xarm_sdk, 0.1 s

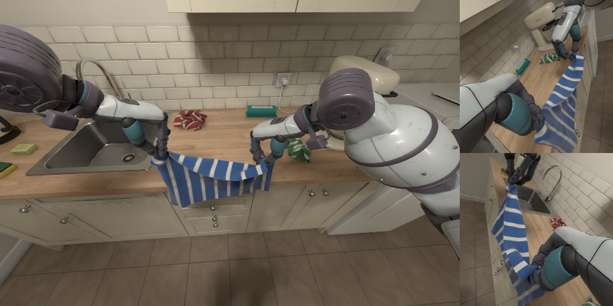R 504 -138 1098, -1 0 -100, 70 71 -1, 0, tips 22 49 153, 30 67 155, 6 64 153. L 509 158 1162, 0 0 -100, -71 70 -1, 0, tips 20 -50 153, 30 -60 154, 5 -63 154. Base. Head -5 45. Camera 195 -7 1450, 70 -6 -71, -9 -100 0
right.set_servo_cartesian([504.5, -137.7, 1098.0, -179.4, -0.4, 135.3])
right.set_gripper_position(0)
right.move_thumb(21.8, 48.9, 152.6)
right.move_index(29.9, 67.3, 154.7)
right.move_middle(6.4, 64.3, 153.4)
left.set_servo_cartesian([508.7, 158.5, 1161.5, -179.7, 0.0, -134.5])
left.set_gripper_position(0)
left.move_thumb(20.3, -49.8, 153.5)
left.move_index(30.0, -59.7, 154.0)
left.move_middle(5.4, -62.6, 153.9)
base.move(0.0, 0.0, 0.0)
head.move(-4.9, 45.0)

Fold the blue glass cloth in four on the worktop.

right.set_servo_cartesian([504.5, -137.7, 1079.0, -179.6, -0.3, 135.3])
right.move_thumb(22.8, 60.9, 148.4)
right.move_index(29.5, 57.7, 151.1)
right.move_middle(6.1, 62.7, 152.5)
left.set_servo_cartesian([508.7, 158.4, 1141.5, -179.6, 0.1, -134.5])
left.move_thumb(26.0, -85.9, 136.7)
left.move_index(28.1, -37.3, 142.7)
left.move_middle(6.9, -51.8, 148.4)
base.move(0.1, 0.0, 0.0)
